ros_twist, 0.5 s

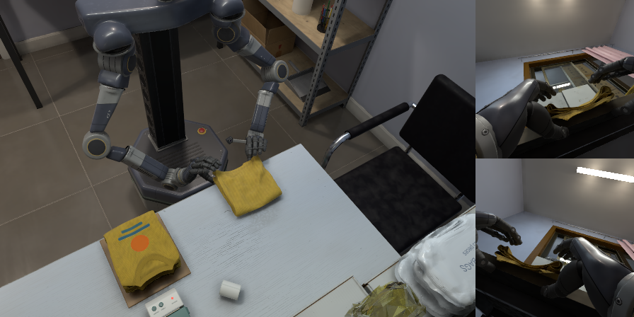R 506 -60 11, 85 49 18, -21 1 98, 75, tips 15 2 124, 21 92 125, 4 92 125, -13 93 122, -27 94 108. L 511 70 12, 82 -57 6, 7 0 -100, 75, tips 15 -2 125, 21 -91 125, 4 -92 125, -13 -93 121, -27 -94 107. Base. Camera 1111 -437 1070, -48 36 -80, 52 85 7

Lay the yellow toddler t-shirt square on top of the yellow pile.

right_twist: {linear: {x: 0.000, y: 0.001, z: -0.001}, angular: {x: 0.00, y: 0.00, z: 0.00}}
right_gripper: {position: 0.069}
right_thumb: {thumb_x: 0.000, thumb_y: 0.005, thumb_z: 0.000}
right_index: {index_x: 0.000, index_y: -0.005, index_z: 0.000}
right_middle: {middle_x: 0.000, middle_y: -0.004, middle_z: 0.000}
right_ring: {ring_x: 0.000, ring_y: -0.009, ring_z: 0.000}
right_little: {little_x: 0.000, little_y: -0.005, little_z: 0.001}
left_twist: {linear: {x: 0.000, y: 0.001, z: -0.001}, angular: {x: 0.00, y: 0.00, z: 0.00}}
left_gripper: {position: 0.070}
left_thumb: {thumb_x: 0.000, thumb_y: -0.006, thumb_z: 0.000}
left_index: {index_x: 0.000, index_y: 0.005, index_z: 0.000}
left_middle: {middle_x: 0.000, middle_y: 0.006, middle_z: 0.000}
left_ring: {ring_x: 0.000, ring_y: 0.006, ring_z: 0.000}
left_little: {little_x: 0.000, little_y: 0.003, little_z: 0.002}
cmd_vel: {linear: {x: 0.000, y: 0.000}, angular: {z: 0.000}}
